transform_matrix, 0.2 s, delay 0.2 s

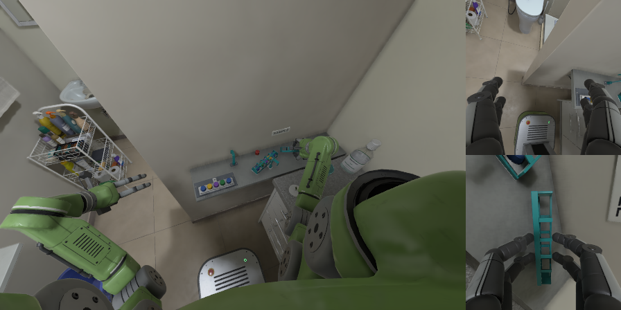R 521 -511 960, 57 -18 -80, 77 -21 60, 28, tips 18 -22 147, 18 22 146, -18 22 146, -18 -22 146. L 448 287 1077, 55 -24 -80, 8 -94 34, 126, tips 18 74 147, 18 -74 147, -18 -74 147, -18 74 147. Base. Head -16 53. Camera 104 -21 1620, 58 -17 -80, -28 -96 0
right matrix: 0.274 0.774 0.571 0.521 0.962 -0.209 -0.178 -0.511 -0.019 0.597 -0.802 0.960; gripper: 0.028; thumb: 0.018 -0.022 0.147; index: 0.018 0.022 0.146; middle: -0.018 0.022 0.146; ring: -0.018 -0.022 0.146
left matrix: 0.835 0.077 0.545 0.448 0.246 -0.938 -0.245 0.287 0.493 0.338 -0.802 1.077; gripper: 0.126; thumb: 0.018 0.074 0.147; index: 0.018 -0.074 0.147; middle: -0.018 -0.074 0.147; ring: -0.018 0.074 0.147
base: 0.000 0.000 0.000
head: -0.280 0.924

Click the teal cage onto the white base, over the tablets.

right matrix: 0.314 0.625 0.715 0.526 0.949 -0.205 -0.238 -0.510 -0.002 0.753 -0.658 0.952
left matrix: 0.834 0.076 0.546 0.448 0.246 -0.938 -0.245 0.288 0.494 0.339 -0.801 1.077
